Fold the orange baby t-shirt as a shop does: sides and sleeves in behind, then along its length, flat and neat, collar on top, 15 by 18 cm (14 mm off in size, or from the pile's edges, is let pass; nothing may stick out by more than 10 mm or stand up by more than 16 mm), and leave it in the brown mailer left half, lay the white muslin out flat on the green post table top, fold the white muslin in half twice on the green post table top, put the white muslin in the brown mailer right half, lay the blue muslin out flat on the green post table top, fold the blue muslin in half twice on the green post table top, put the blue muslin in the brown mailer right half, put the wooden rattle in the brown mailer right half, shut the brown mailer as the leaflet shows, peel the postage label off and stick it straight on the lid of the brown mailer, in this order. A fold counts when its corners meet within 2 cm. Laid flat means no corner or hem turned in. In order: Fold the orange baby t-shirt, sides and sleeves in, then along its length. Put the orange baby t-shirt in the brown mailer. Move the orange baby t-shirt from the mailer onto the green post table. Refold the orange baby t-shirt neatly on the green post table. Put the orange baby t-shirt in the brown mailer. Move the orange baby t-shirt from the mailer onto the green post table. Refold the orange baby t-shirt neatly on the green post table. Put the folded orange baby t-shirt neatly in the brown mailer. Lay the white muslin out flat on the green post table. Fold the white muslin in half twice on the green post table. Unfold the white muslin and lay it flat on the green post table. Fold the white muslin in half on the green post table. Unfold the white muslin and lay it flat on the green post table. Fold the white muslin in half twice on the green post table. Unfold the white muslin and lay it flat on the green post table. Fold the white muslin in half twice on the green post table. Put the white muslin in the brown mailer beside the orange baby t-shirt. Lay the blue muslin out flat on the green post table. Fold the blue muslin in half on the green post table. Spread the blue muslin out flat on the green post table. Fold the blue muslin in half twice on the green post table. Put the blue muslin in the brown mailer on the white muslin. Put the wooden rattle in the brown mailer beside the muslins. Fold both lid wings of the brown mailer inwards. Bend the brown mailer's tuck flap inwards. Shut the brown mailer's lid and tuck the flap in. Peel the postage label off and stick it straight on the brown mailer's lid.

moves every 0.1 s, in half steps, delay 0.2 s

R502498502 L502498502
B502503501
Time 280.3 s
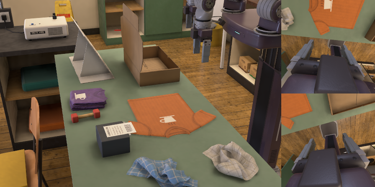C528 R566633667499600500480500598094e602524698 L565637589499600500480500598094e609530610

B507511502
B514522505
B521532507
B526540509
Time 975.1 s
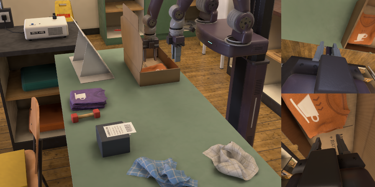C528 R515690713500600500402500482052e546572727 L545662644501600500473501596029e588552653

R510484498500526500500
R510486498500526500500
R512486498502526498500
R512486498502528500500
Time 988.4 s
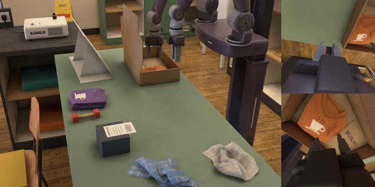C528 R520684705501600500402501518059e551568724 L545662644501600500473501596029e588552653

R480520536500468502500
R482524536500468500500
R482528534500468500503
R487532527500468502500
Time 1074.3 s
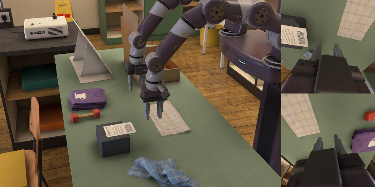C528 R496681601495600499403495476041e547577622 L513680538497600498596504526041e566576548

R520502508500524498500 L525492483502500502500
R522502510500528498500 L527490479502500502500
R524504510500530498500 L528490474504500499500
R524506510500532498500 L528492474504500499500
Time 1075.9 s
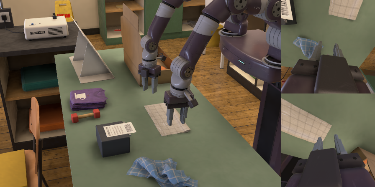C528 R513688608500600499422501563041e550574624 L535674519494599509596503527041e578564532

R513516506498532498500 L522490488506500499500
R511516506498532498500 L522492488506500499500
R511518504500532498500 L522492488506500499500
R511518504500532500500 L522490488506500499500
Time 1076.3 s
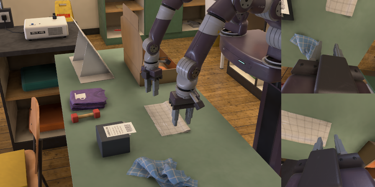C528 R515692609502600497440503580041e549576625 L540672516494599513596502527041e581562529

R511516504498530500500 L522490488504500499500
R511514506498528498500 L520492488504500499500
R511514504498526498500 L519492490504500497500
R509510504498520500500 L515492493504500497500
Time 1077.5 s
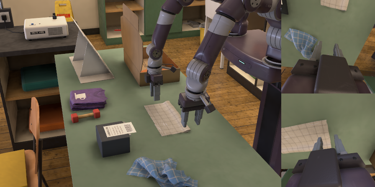C528 R518698610502600495472505596041e548580625 L546670511496598519596499527041e585560525

R502516502
R502516500
R502516500
R504516501
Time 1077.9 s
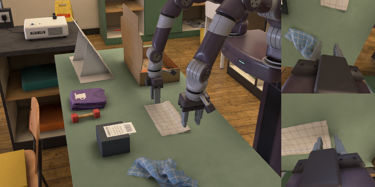C528 R519702610502600495472505596041e547583624 L546670511496598519596499527041e585560525

R504514501
R502508500
hold
hold
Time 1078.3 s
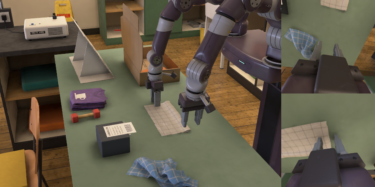C528 R519706610502600495472505596041e547586624 L546670511496598519596499527041e585560525

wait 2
R500500502
R500502502
hold
R502502502
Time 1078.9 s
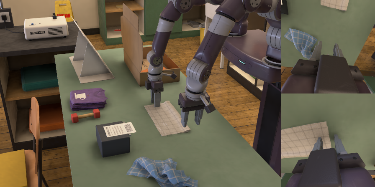C528 R519706610502600495472505596041e546586624 L546670511496598519596499527041e585560525

hold
R502504502500500500494
R504502499
R503502495498500498495
R503502493 L500498502
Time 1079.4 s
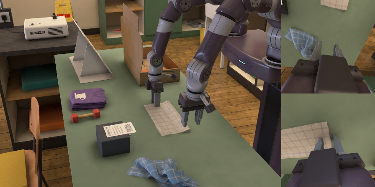C528 R519706610501600496472504596035e547586624 L546670511496598519596499527041e585561525

R503502493500500500495
R505502493
R503502493498500500494
R503502495
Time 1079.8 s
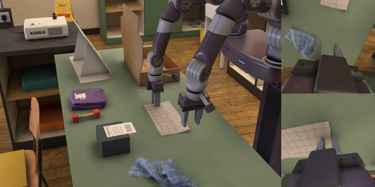C528 R519706608501600496472505596025e547586623 L546670511496598519596499527041e585561525

R504502497500500500495
R504502497
R505502495500500498494
R505502495
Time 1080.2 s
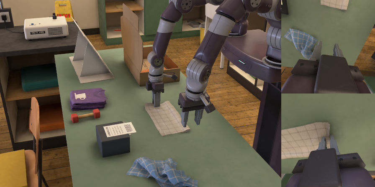C528 R520706607501600495472505596016e547586622 L546670511496598519596499527041e585561525

R503502495500500500495
R503502495
R506504497500500500495
hold
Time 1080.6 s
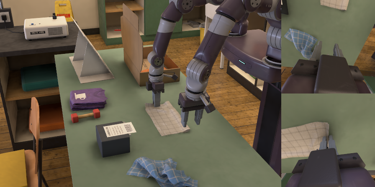C528 R520706606501600495473505596009e547586622 L546670511496598519596499527041e585561525

R502508500
R500500500
hold
hold
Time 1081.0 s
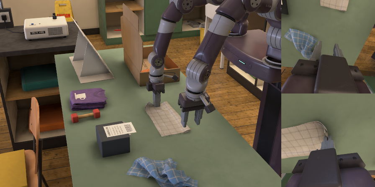C528 R520706605501600495472505596002e548586621 L546670511496598519596499527041e585561525

R502494502
R502488500502500500500
R502480498
R503476495502500502500
R505472493504500501500
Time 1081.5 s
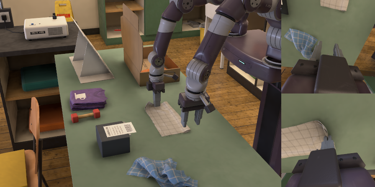C528 R520704605501600496473504596002e548584621 L546670511496598519596499527041e585560525

R506472491504498501500
R504474489
R504476489502500502500
R504480491
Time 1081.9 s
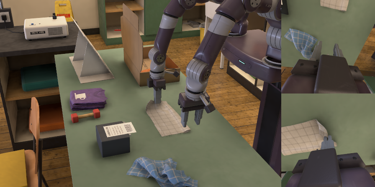C528 R521698603500600498472502596002e551579619 L546670511496598519596499527041e585560525

R503486493502500500500
R502492498502500500500
hold
hold
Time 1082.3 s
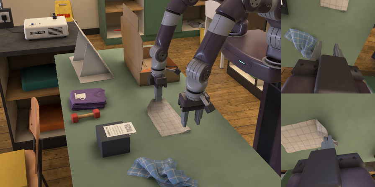C528 R521695601500600500472500596002e552577617 L546670511496598519596499527041e585560525

R504492497
R505484493
R506476487
R507472482
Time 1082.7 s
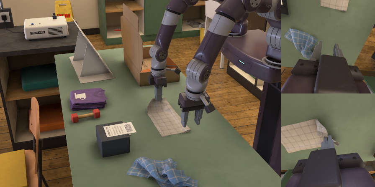C528 R522694600500600500472500596002e553576617 L546670511496598519596499527041e585560525

R506468480
R508468478
R511472473
R511476470
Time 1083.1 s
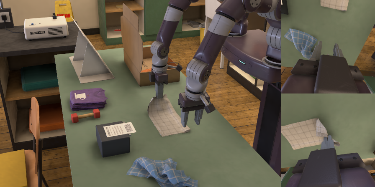C528 R523688596500600500472500596002e556571615 L546670511496598519596499527041e585560525

R512480467
R512482465
R513486463
R515488461
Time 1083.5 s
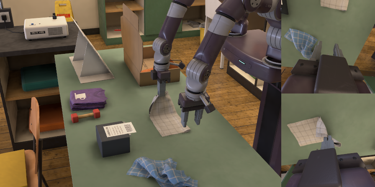C528 R525683588500600500472500596002e559569612 L546670511496598519596499527041e585560525

R515492463
R513498463
R513506463
R511512463
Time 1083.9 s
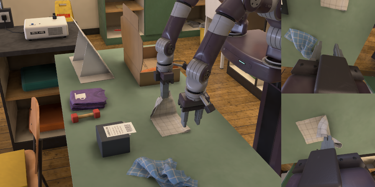C528 R528681579500600500472500596002e562570607 L546670511496598519596499527041e585560525

R512514467
R511512471
R508508478
R508506486
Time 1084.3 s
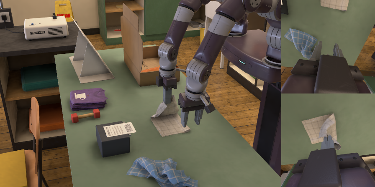C528 R530684571500600500472500596002e563574602 L546670511496598519596499527041e585560525

R505502493
hold
R500498502
hold
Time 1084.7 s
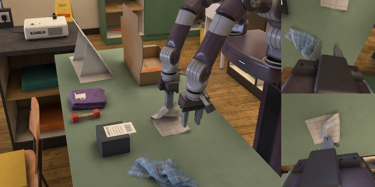C528 R531685568500600500472500596002e564575601 L546670511496598519596499527041e585560525

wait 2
R503502495502500500500 L504498497502502502500
R504506489504500501500 L503500493
R507510482505500503500 L504500489502500502500
R506512477505500503500 L506500487502500502500
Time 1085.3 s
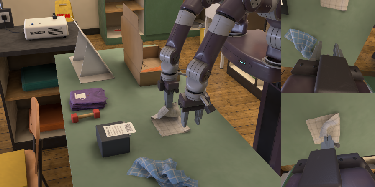C528 R532686567500600501472499596002e564577599 L546670510496598520597499526041e585561524

R507514472507500503500 L505500483502500502500
R509516474509500502500 L505500481505502503500
R509518472509500502500 L507498482
R509522474507500503500 L507498482502500502500
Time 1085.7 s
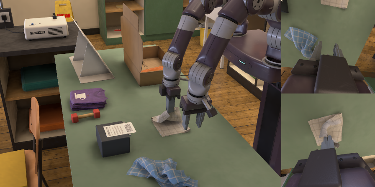C528 R533689561498600506472493596002e566583594 L547671506495597522597499526041e586563520

R508524476507500503500 L505498483502500502500
R508526478507500503500 L505498485504500501500
R506524480505500503500 L506498487
R505522485504500501500 L506498489502500502500
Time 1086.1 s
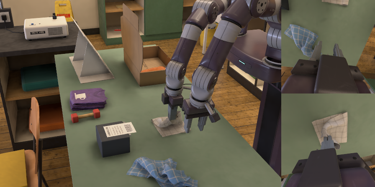C528 R534694555497599513473487595002e568593589 L548671502494597525597500525041e588564517

R506520489504500501500 L504498491
R504514491 L503498493
R504506497 L502498498500500500500
hold
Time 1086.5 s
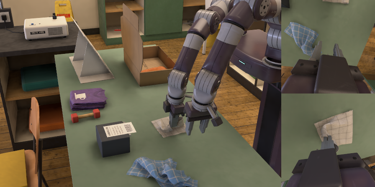C528 R535699551496598517473483595002e569600586 L549671499493596527597500525041e588565515

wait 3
L501498504
hold
L501496504
hold
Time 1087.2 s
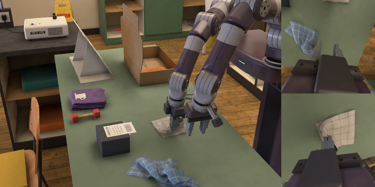C528 R536700551496599517473483595002e569600586 L549671499493596527597500525041e588565515

hold
hold
R504498499500496500500
R506496497498494498500
R507494495496494499500
